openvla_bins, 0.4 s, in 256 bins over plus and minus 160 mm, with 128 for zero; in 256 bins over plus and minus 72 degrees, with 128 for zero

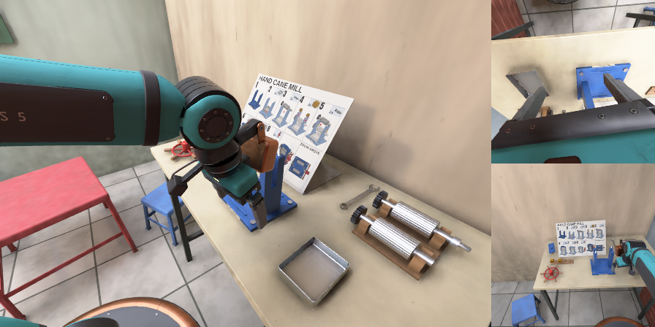R -11 87 462, 21 71 68, -68 -39 62, 110. Camera 448, -1 -84 -54

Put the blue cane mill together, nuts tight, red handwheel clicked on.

177 182 99 132 133 127 255
